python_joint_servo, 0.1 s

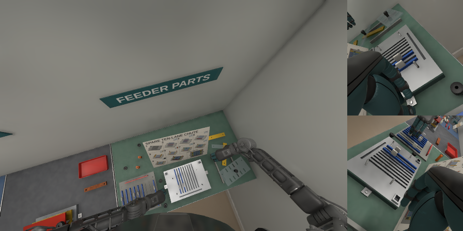R joints -12 54 -28 98 -96 66 75, 251 -297 142, 0 0 -100, -38 93 0, 42, tips 15 19 124, 21 75 125, 4 76 125, -12 76 122. L joints -23 47 -69 109 -21 -23 18, 17 89 93, 0 3 -100, -31 95 3, 12, tips 15 -33 124, 21 -60 125, 4 -60 125, -13 -61 122. Torso joints 734. Base. Head 0 69. Camera 216 0 992, 36 0 -93, 0 -100 0
right.servo_j([-0.202, 0.936, -0.497, 1.707, -1.682, 1.147, 1.314])
right.gripper.move(0.042)
right.move_thumb(0.015, 0.019, 0.124)
right.move_index(0.021, 0.075, 0.125)
right.move_middle(0.004, 0.076, 0.125)
right.move_ring(-0.012, 0.076, 0.122)
left.servo_j([-0.409, 0.826, -1.199, 1.904, -0.371, -0.410, 0.316])
left.gripper.move(0.012)
left.move_thumb(0.015, -0.033, 0.124)
left.move_index(0.021, -0.060, 0.125)
left.move_middle(0.004, -0.060, 0.125)
left.move_ring(-0.013, -0.061, 0.122)
torso.move(0.734)
base.move(0.000, 0.000, 0.000)
head.move(0.000, 1.201)

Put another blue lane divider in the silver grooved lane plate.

right.servo_j([-0.202, 0.937, -0.497, 1.708, -1.683, 1.147, 1.315])
right.move_thumb(0.015, 0.018, 0.124)
left.servo_j([-0.476, 0.939, -1.152, 1.925, -0.421, -0.353, 0.377])
left.move_index(0.021, -0.059, 0.125)
head.move(0.002, 1.198)
